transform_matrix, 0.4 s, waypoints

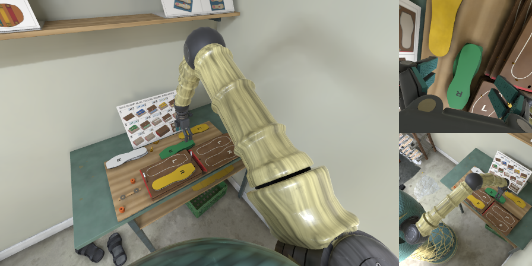R 875 -283 110, -1 1 -100, -99 -13 1, 112. Base. Camera 125 -37 844, 67 -32 -67, -43 -90 0
matrix: 0.126 -0.992 -0.013 0.875 -0.992 -0.126 0.010 -0.283 -0.012 0.012 -1.000 0.110; gripper: 0.112
base: 0.000 0.000 0.000

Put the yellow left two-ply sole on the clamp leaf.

matrix: 0.146 -0.989 -0.001 0.980 -0.989 -0.146 0.001 -0.364 -0.001 0.001 -1.000 0.119
